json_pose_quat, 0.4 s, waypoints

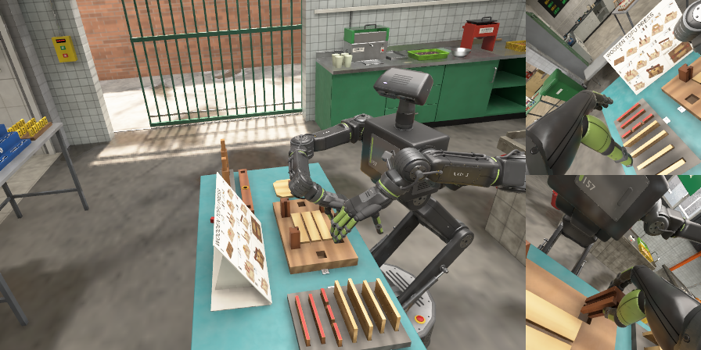R 352 117 129, -20 12 -97, -95 23 22, 24, tips 16 27 124, 23 65 125, 6 66 125, -10 43 56, -22 42 51. L 481 382 313, 0 0 -100, -94 34 0, 96, tips 15 12 123, 21 -106 124, 4 -106 125, -13 -107 122, -28 -104 102. Base. Camera 938 972 903, -29 -82 -49, -93 36 -6
{"right": {"position": [0.352, 0.117, 0.129], "rotation": [0.041, 0.610, -0.784, -0.109], "gripper": 0.024, "thumb": [0.016, 0.027, 0.124], "index": [0.023, 0.065, 0.125], "middle": [0.006, 0.066, 0.125], "ring": [-0.010, 0.043, 0.056], "little": [-0.022, 0.042, 0.051]}, "left": {"position": [0.481, 0.382, 0.313], "rotation": [0.001, -0.574, 0.819, 0.001], "gripper": 0.096, "thumb": [0.015, 0.012, 0.123], "index": [0.021, -0.106, 0.124], "middle": [0.004, -0.106, 0.125], "ring": [-0.013, -0.107, 0.122], "little": [-0.028, -0.104, 0.102]}, "base": [0.000, 0.000, 0.000]}

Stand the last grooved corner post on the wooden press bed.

{"right": {"position": [0.352, 0.116, 0.128], "rotation": [-0.020, 0.607, -0.786, -0.116], "gripper": 0.009, "thumb": [0.017, 0.045, 0.118], "index": [0.023, 0.055, 0.122], "middle": [0.006, 0.057, 0.122], "ring": [-0.011, 0.043, 0.056]}}
